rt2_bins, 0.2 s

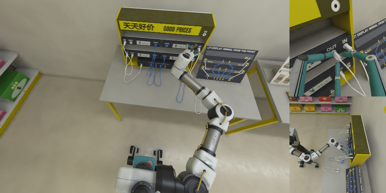R 932 -265 301, 83 -39 -41, -56 -54 -62, 27, tips 0 -20 200, 17 10 199, -17 10 199. Base. Camera 149 2 960, 45 7 -89, 14 -99 0

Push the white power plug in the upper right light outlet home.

0 123 127 124 130 132 126 215 128 128 128 128 128 128 128 128 128 128 128 128
